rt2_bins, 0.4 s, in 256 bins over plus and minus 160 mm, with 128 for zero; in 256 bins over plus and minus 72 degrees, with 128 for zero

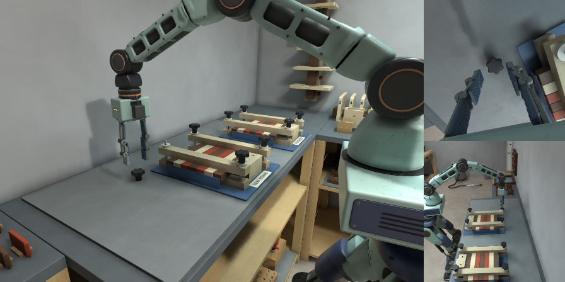R 670 -14 94, 0 0 -100, -36 -93 0, 50. Base. Camera 147 590 401, 38 -87 -32, -92 -40 0

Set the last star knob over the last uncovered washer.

0 127 127 100 128 127 127 158 128 128 128
